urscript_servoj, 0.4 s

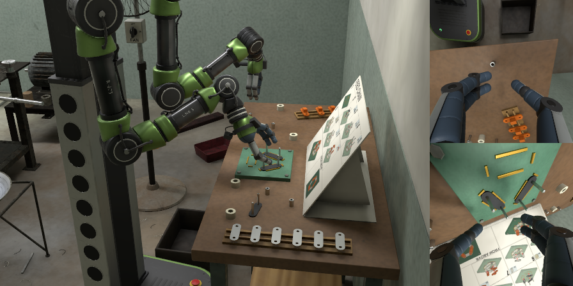R joints -46 -2 116 -36 -101 -47, 459 54 81, 53 38 -76, -17 92 35, 64, tips 0 -41 145, 12 41 146, -12 40 147. L joints 41 -11 133 -29 -93 -140, 292 471 96, 0 0 -100, 1 100 0, 33, tips 0 26 145, 12 -25 147, -12 -25 147. Torso joints 656. Base. Camera 825 -1350 820, -32 84 -44, 94 35 -3
servoj([-0.7986, -0.0335, 2.0165, -0.6282, -1.7590, -0.8151]) # right
rq_move(125) # right
set_thumb([0.000, -0.041, 0.145]) # right
set_index([0.012, 0.041, 0.146]) # right
set_middle([-0.012, 0.040, 0.147]) # right
servoj([0.7072, -0.1929, 2.3158, -0.5053, -1.6162, -2.4402]) # left
rq_move(188) # left
set_thumb([0.000, 0.026, 0.145]) # left
set_index([0.012, -0.025, 0.147]) # left
set_middle([-0.012, -0.025, 0.147]) # left
set_torso([0.656])
set_base([0.000, 0.000, 0.0000])

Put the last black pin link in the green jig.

servoj([-0.6044, -0.0864, 2.0930, -0.1588, -1.8774, -0.1655]) # right
set_index([0.012, 0.041, 0.147]) # right
set_thumb([0.000, 0.025, 0.146]) # left
set_index([0.012, -0.024, 0.146]) # left
set_base([0.000, 0.000, -0.0001])
